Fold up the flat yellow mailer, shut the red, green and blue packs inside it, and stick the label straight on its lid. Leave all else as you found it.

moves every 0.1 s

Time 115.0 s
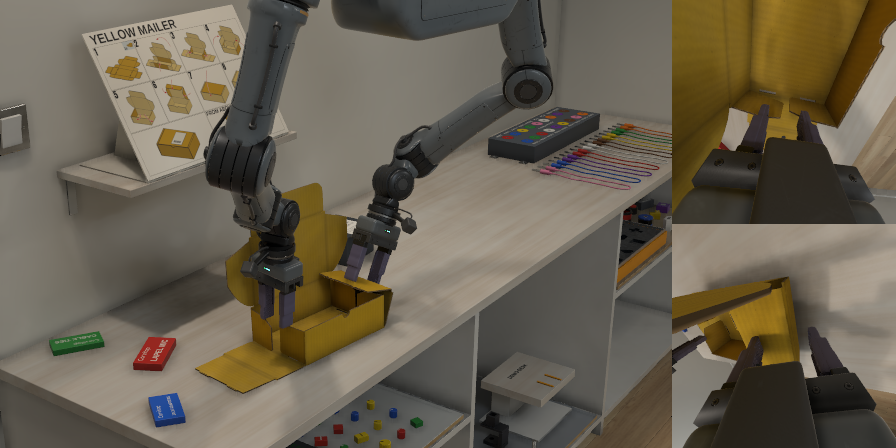C521 R508724756470590468562544566066e590618765 L468724714497600503573504432042e462620638

R485508484515500486480
R492511494521501488500
R496516501525501494496e492502499
R499518505525502501500
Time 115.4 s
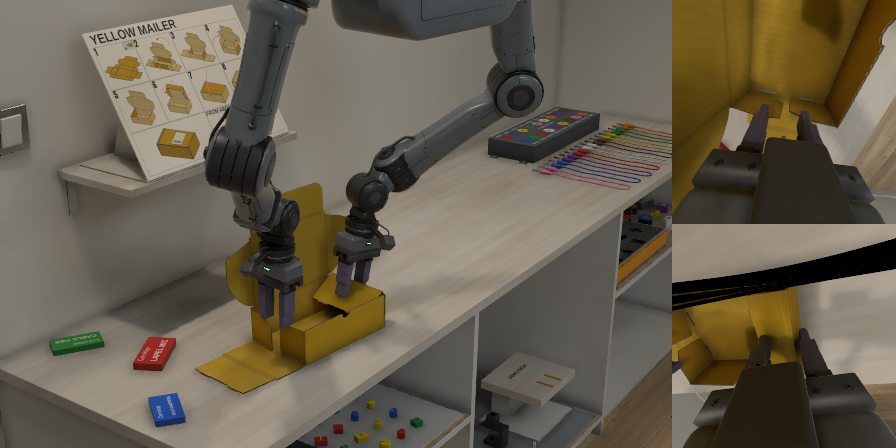C521 R504728752484599497567513573042e584621761 L468724714497600503573504432042e462620638

R498518506522502507497
R498517507519501510500
R497516506516501511497
R497513506513501511500
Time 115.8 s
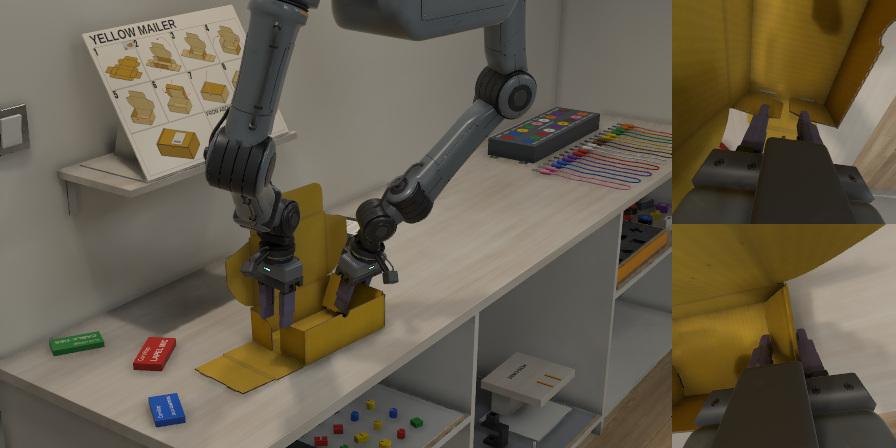C521 R502735755472593525568500573037e580622759 L468724714497600503573504432042e462620638

R497510504510500510490
R501505505506500506486
R502502504502500503490
R504501505502499502490
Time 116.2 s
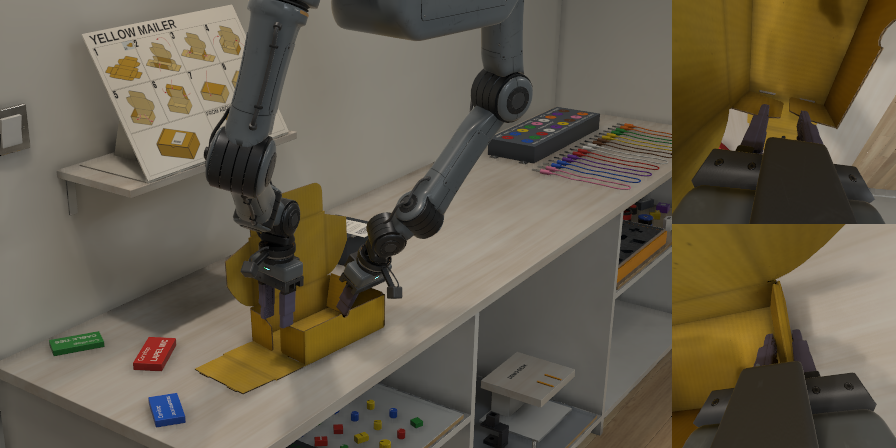C521 R502737757465588533569500573025e578623757 L468724714497600503573504432042e462620638

R504500506502499502490
R504499505502500501490
R503498504502500501492
R503498504501499501492
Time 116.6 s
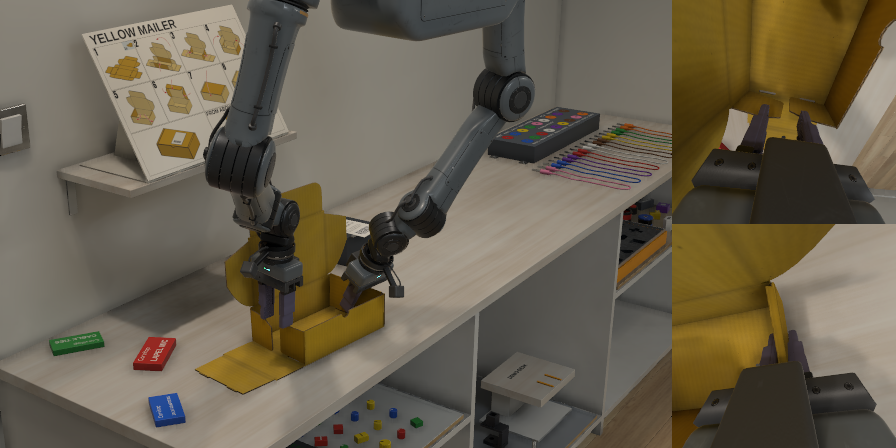C521 R503737758464587533569500573014e579623758 L468724714497600503573504432042e462620638

R502498504501499501493
R502498504501500501493
R502499503
hold
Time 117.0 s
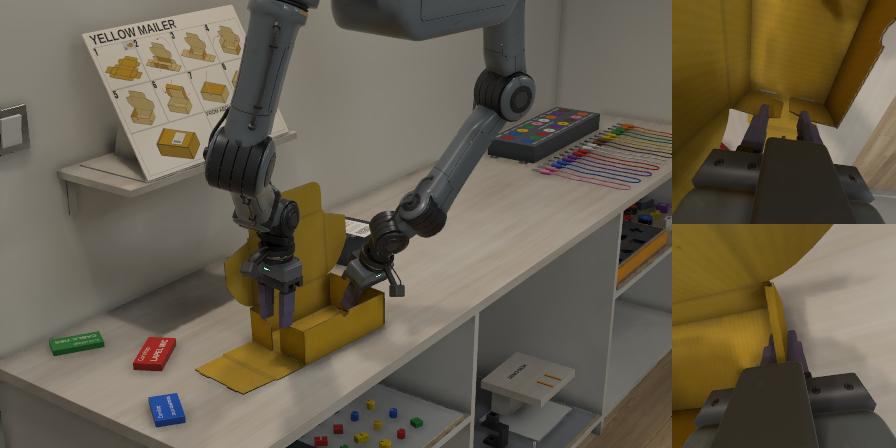C521 R503736758464587534568500573013e580623758 L468724714497600503573504432042e462620638

hold
hold
hold
hold
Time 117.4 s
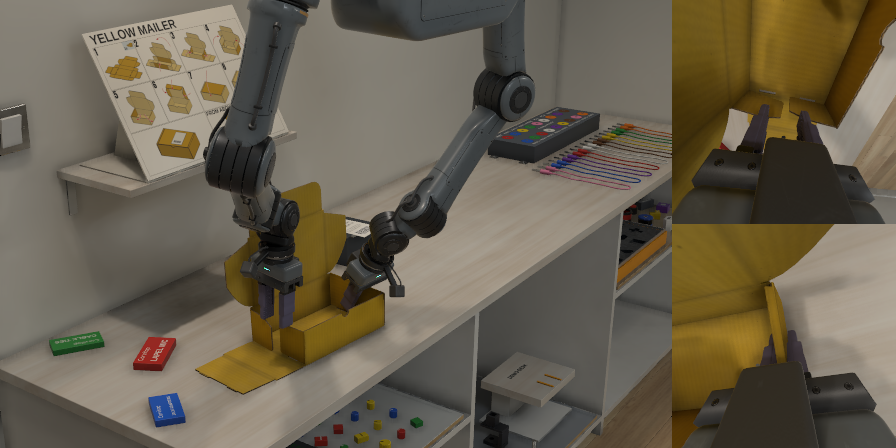C521 R503736758464587534568499573012e579623757 L468724714497600503573504432042e462620638

hold
hold
R501503502500500501506
R501506502
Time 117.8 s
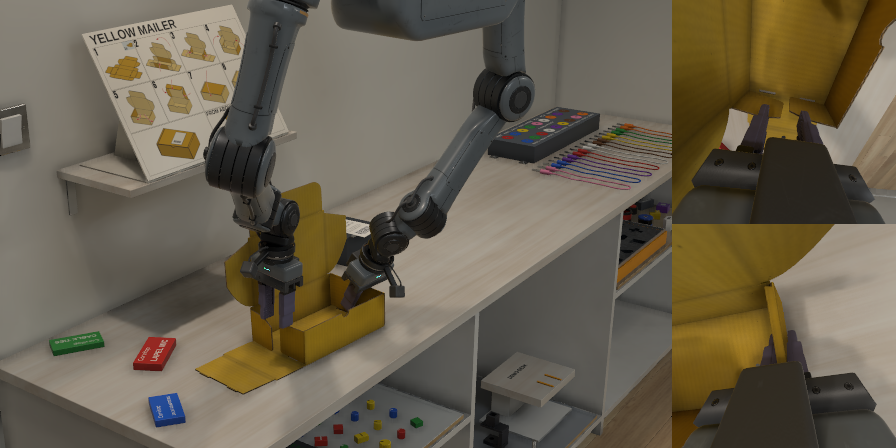C521 R503737758464587535568499573012e579623757 L468724714497600503573504432042e462620638

R500507501
R500509501
R501512501500500500506
R501514501500499500506
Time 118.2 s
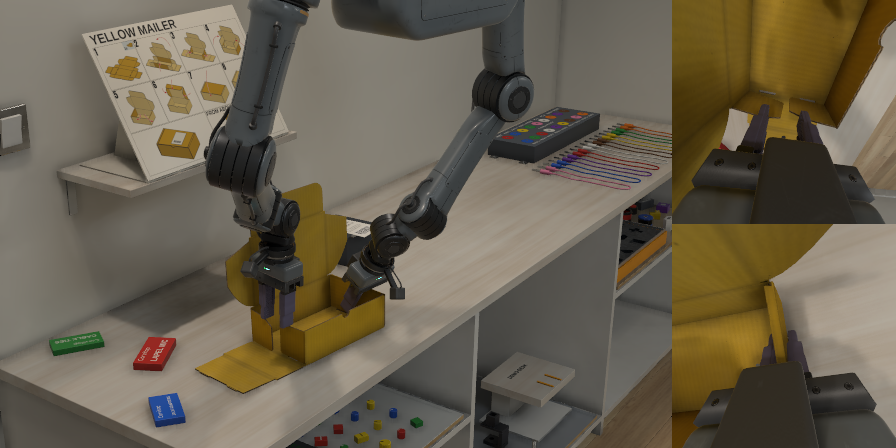C521 R504738758464587534569500573013e578623756 L468724714497600503573504432042e462620638

R500513501
R500512501501499501506
hold
hold
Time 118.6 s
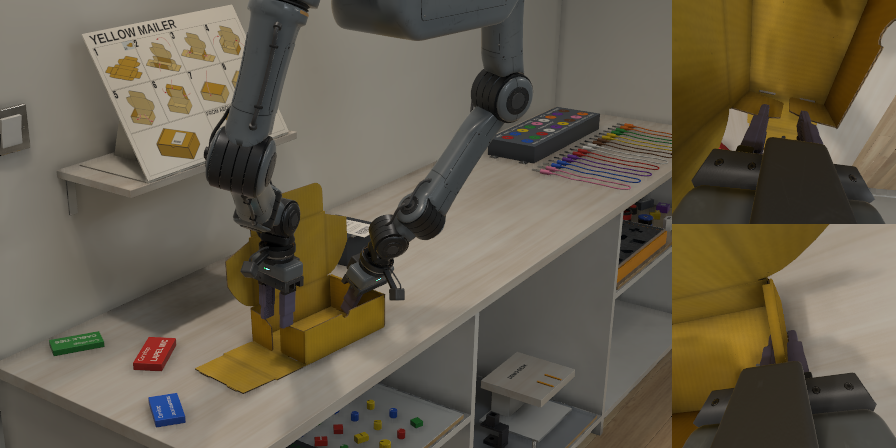C521 R504739758465588533569500573013e578623756 L468724714497600503573504432042e462620638

R500508502502499502490 L500495497499500500460
R500505502 L498486495499497499460
L485487484500481499460
L471495471500463499500
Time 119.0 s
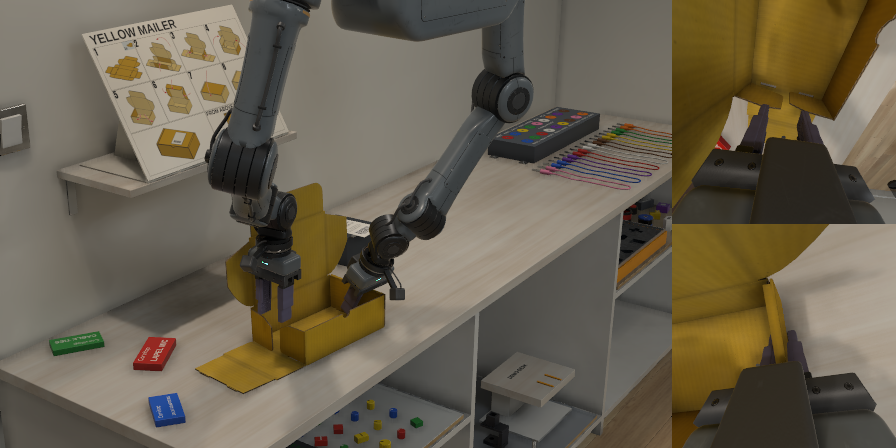C521 R504739758465588533568500573013e578623757 L466720711497600502581503442043e463620633

L465503463500456499500
L465509464500455499471
L466514465500454499500
L468517466500455500500
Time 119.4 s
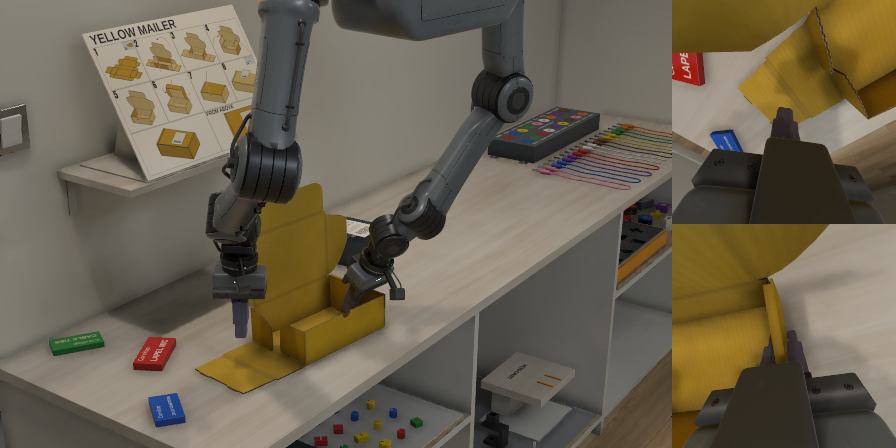C521 R504739758465588533568500573013e578623757 L451724695499600501600501507000e474619624

R500505502502500502500 L469522467500455500500
L473526471500457499500
L482529480500465499500
L489529490500475500500
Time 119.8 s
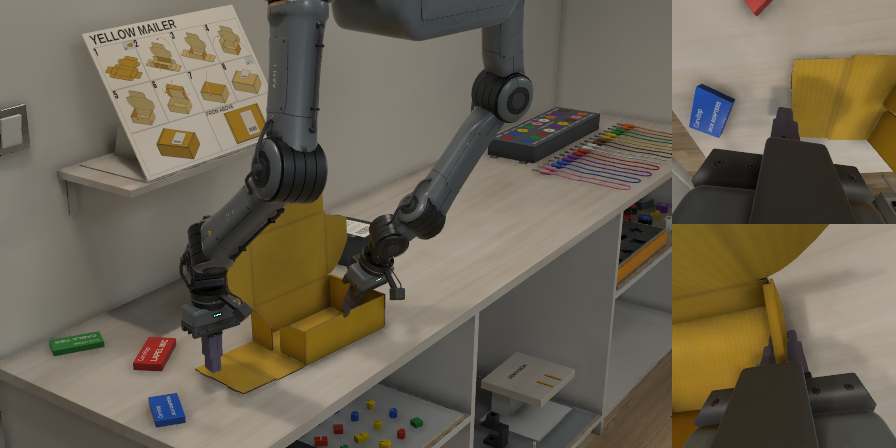C521 R504739758465588532568500573013e578623757 L440735682500600500576500565000e481621628

L495520497500487501500
L500510500500496501500
L503505502
L504503504
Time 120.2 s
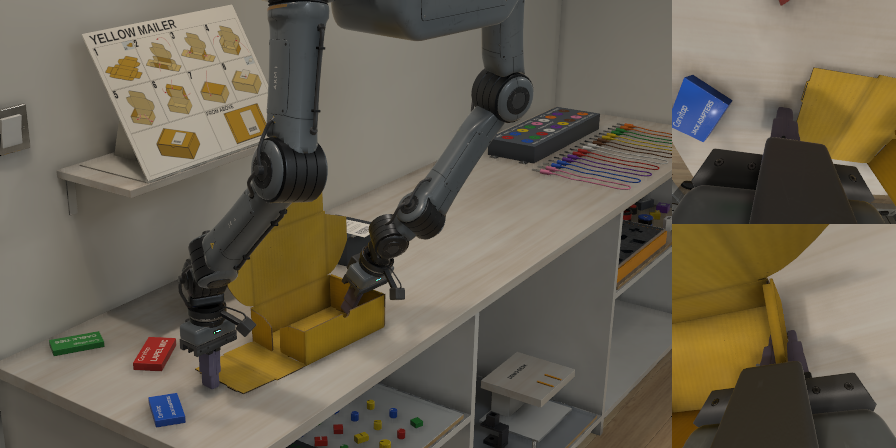C521 R504739758465588532568500573013e578623757 L439741681500600500567500574000e480622633

L504501505
L505500505
L504500505
L503499503500500499500
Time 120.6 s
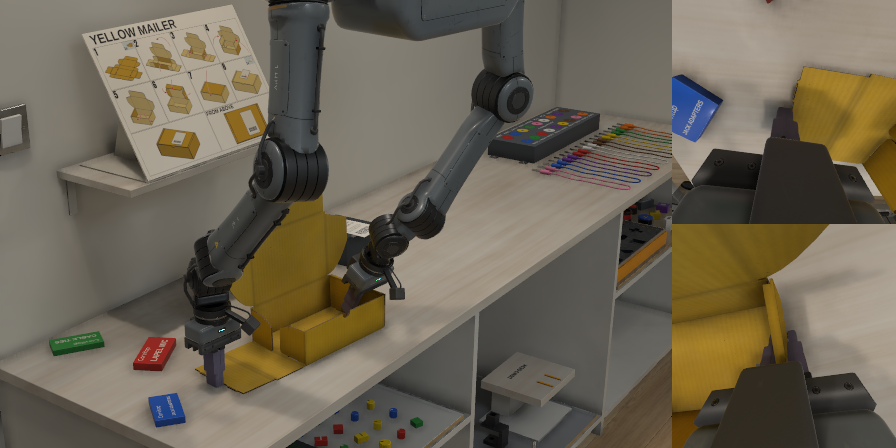C521 R504739758465588532568500573013e578623757 L441742683499600500568500574000e481622634

L503496503502500497500
L503493503505501496500
L504490503507501494500
L505487504508500492500
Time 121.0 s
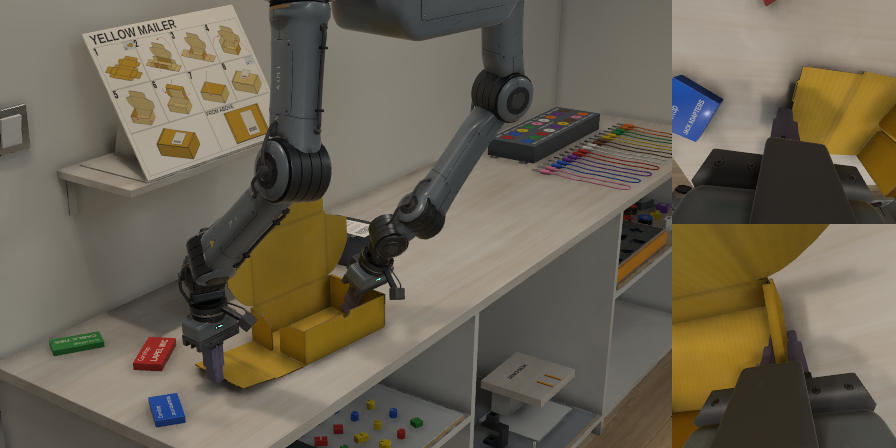C521 R504739758465588532568500573013e578623757 L441739684505600506568493573000e482622633

L506484506509500490500
L508482508510500490500
L512481512511500489500
L516481515512500489500
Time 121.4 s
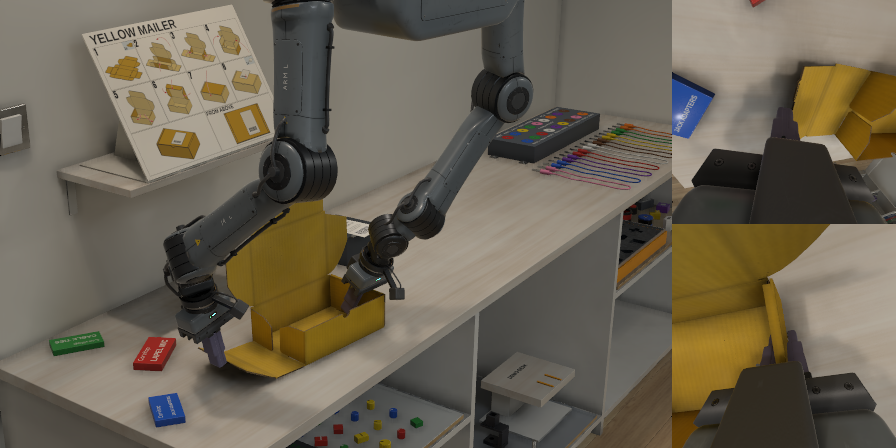C521 R504739758465588533568500573013e578623757 L444731686518596519565473571000e484622633

L519483519511500490500
L521486521508501492500
L522490522505501495500
L519493518503500497500e514501508
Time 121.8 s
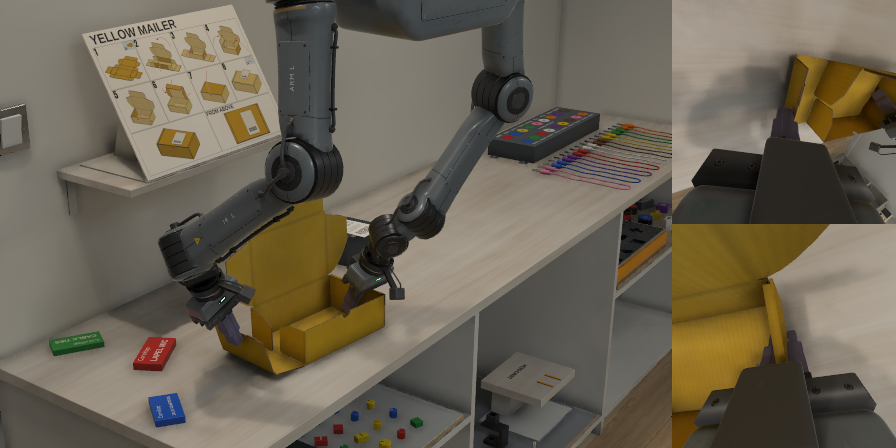C521 R504739758465588532568500573013e578623757 L450725694528591530562459567000e487623636

L504488503500500500500
L486485485498500502500
L470498468
L464517463
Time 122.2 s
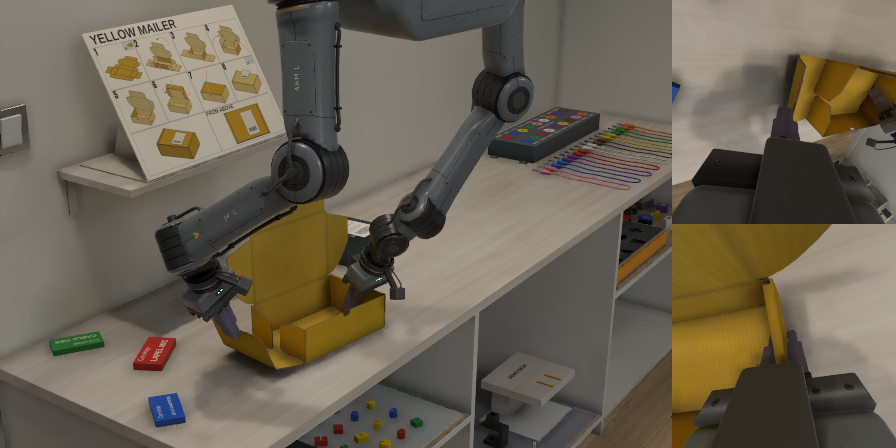C521 R504739758465588532568501573013e578623757 L449720692528591530562459567000e486622634

L475536475
L491548491
L500535498
L499512499
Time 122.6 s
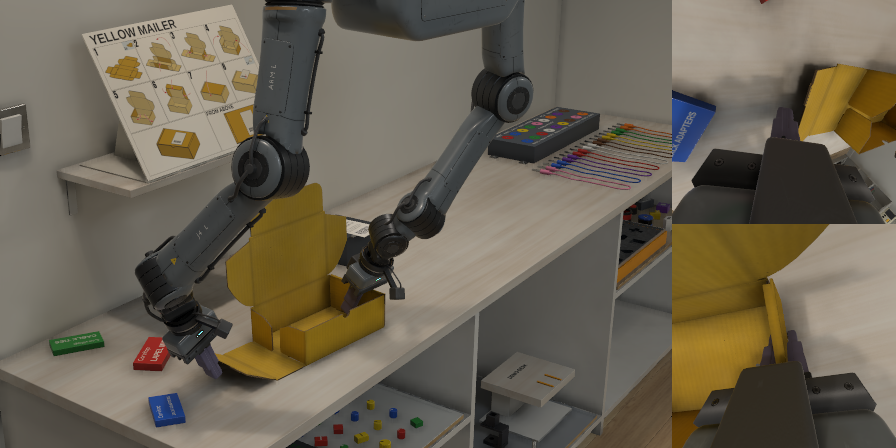C521 R504739758465588532568500573013e578623757 L441737684528591530562459567000e472622638

L500502498
hold
L501500500
L507500507499500501500
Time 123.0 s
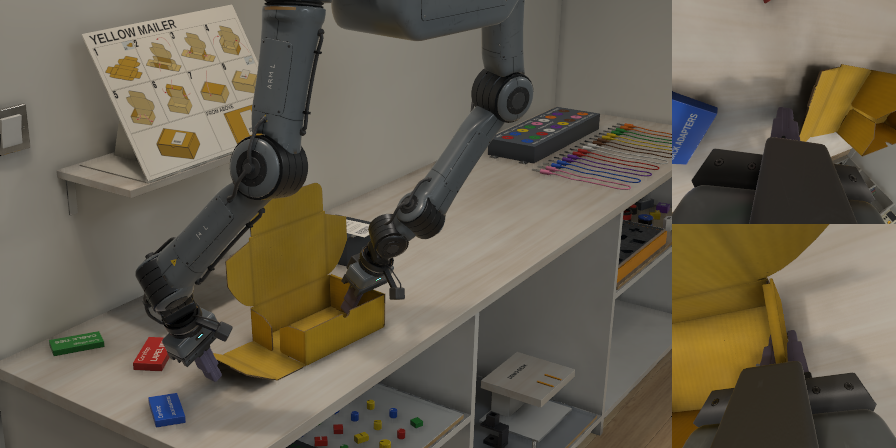C521 R504739758465588532568500573013e578623757 L441738683528591530562459567000e472622638

L515497515498500501540
L518484518502500498540
L516469517506500495540
L516469515505500496540
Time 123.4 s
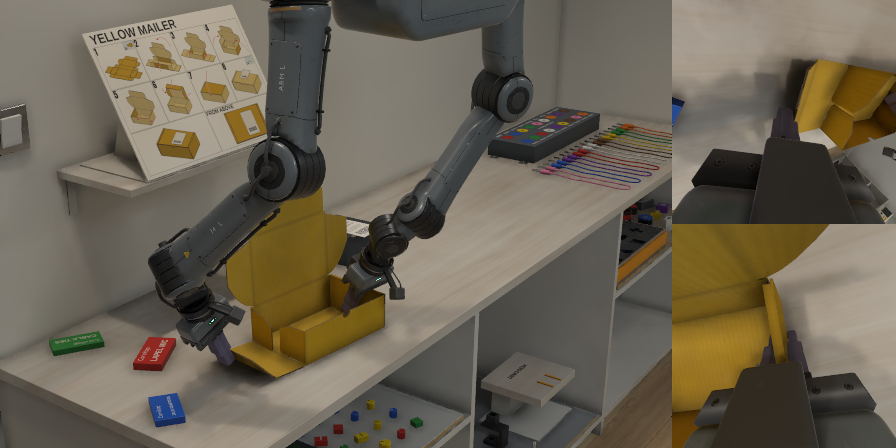C521 R504739758465588532568500573013e578623757 L446733689529590531562457566000e480623638

L516476516502500498540
L516484516501500499540
L517489517501500499534
R500504501 L519494519e517500508
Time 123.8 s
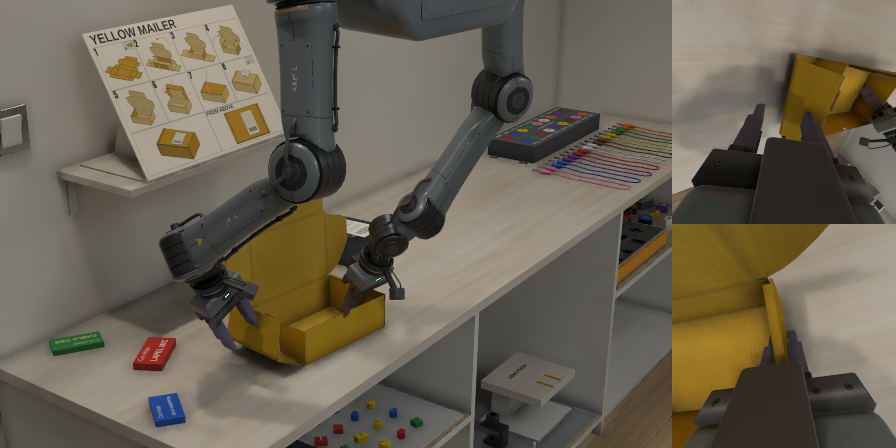C521 R504739758465588532568500573013e578623757 L454722697532588534560453565061e488623638

L520498520
L521501521
L521504522499500500491
L524506524498500502500
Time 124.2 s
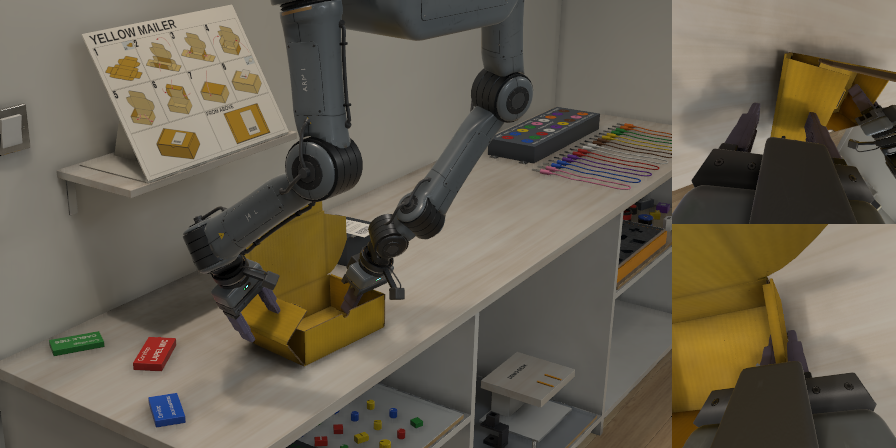C521 R504739758465588532568500573013e578623757 L463722707532588534560453565066e494623642

L524507525496500505486
L520507521490500510500
L513507515485500515481
L506511509488499521500
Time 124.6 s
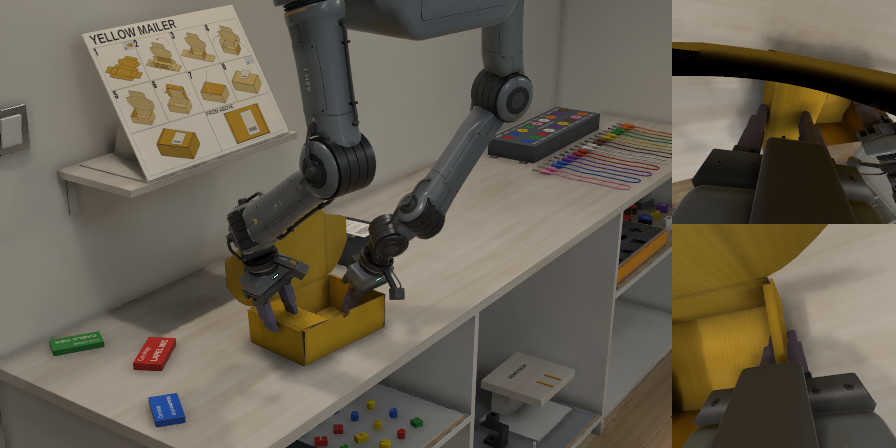C521 R504739758465588532568500573013e578623757 L471725717519596521565471570046e498622642

L498517503495498525496
L496519501502498524500
L495518502507498522500
L493518503510498519500
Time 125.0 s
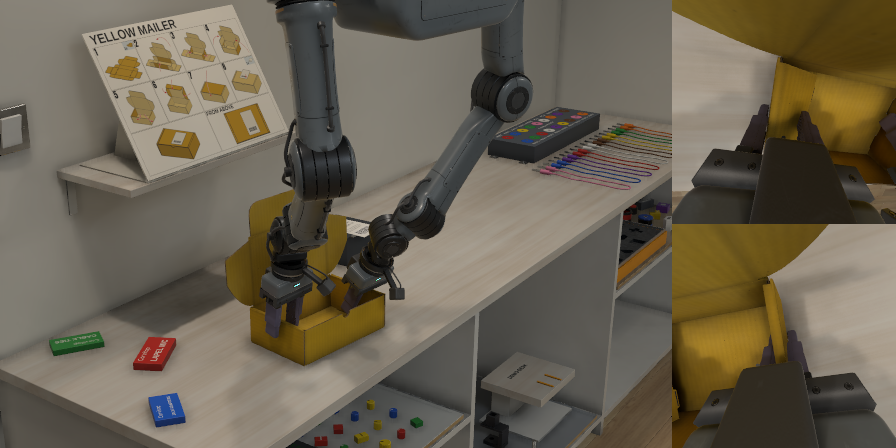C521 R504739758465588533569500573013e578623757 L470731718484597519569497573043e493622638

L493518503511498516496
L494515503511499513500
L496510503509500510483
L495506499505500505500
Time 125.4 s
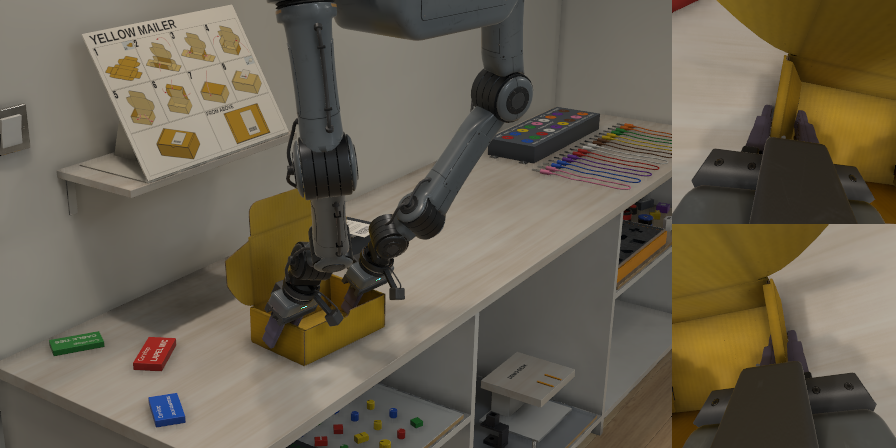C521 R504739758465588533569500573013e578623757 L467736719465589531568501573034e494623641

L497504498502500502490
L496504496500499501490
L495503495500499501490
L495502496499499502490
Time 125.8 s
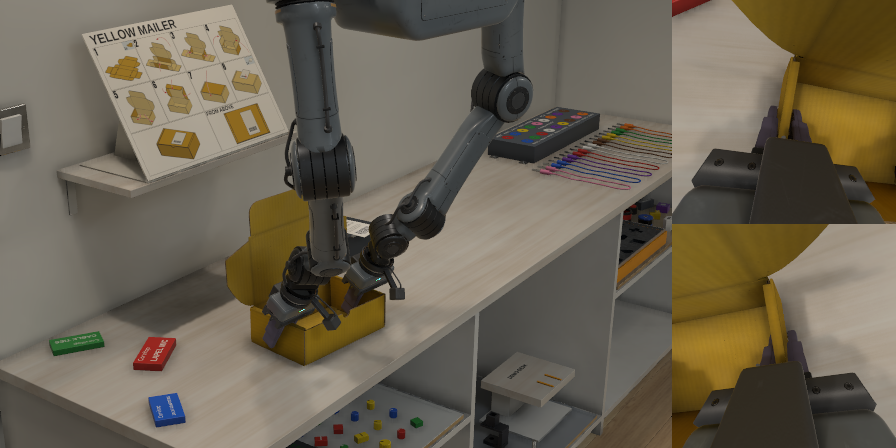C521 R504739758465588533569500573013e578623757 L466736718465587535569498573020e493623639

L496501496498499502491
L497500497498499501492
L497499498499499501492
L498499499500500501493
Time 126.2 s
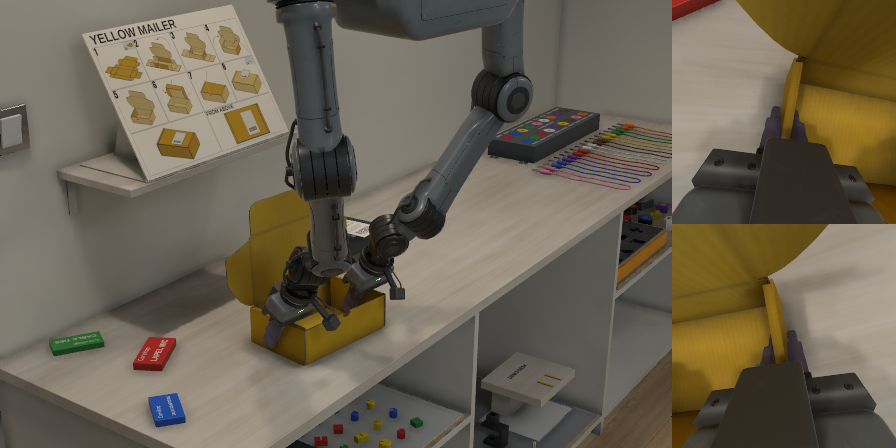C521 R504739758465588533568500573013e578623757 L466736717464587534568500573013e493623639

L498499500500500500494
L498499499500500500494
hold
hold
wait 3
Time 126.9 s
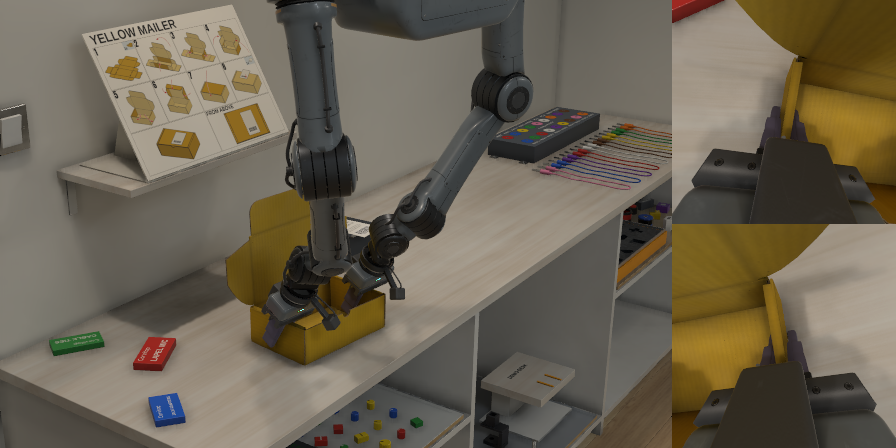C521 R504739758465588533568500573013e578623757 L466736717463587534568500573013e493623639

L499504500500499500506
L499507501
L499509502
L499512502
